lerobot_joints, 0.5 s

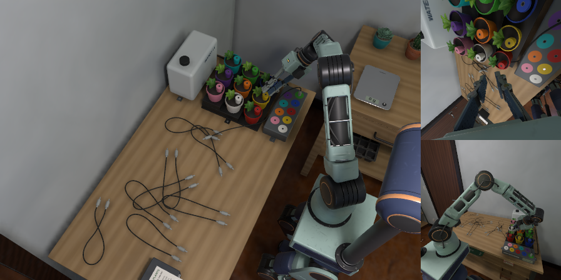R joints 49 42 -20 89 51 75 -34, 406 -375 210, 45 42 -79, -68 -40 -61, 24. Torso joints 400. Base. Camera 179 608 1511, 22 -44 -87, -89 -46 0
{"j1.pos": 49.1, "j2.pos": 42.3, "j3.pos": -20.4, "j4.pos": 88.8, "j5.pos": 51.5, "j6.pos": 75.4, "j7.pos": -34.2, "grip.pos": 18, "t1.pos": 400.3, "forward.pos": 0.0, "left.pos": 0.0, "turn_left.pos": 0.0}

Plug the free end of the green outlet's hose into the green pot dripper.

{"j1.pos": 35.0, "j2.pos": 43.1, "j3.pos": -22.4, "j4.pos": 94.9, "j5.pos": 57.9, "j6.pos": 68.9, "j7.pos": 1.6, "grip.pos": 18, "t1.pos": 399.6, "forward.pos": -0.2, "left.pos": 0.0, "turn_left.pos": 0.0}
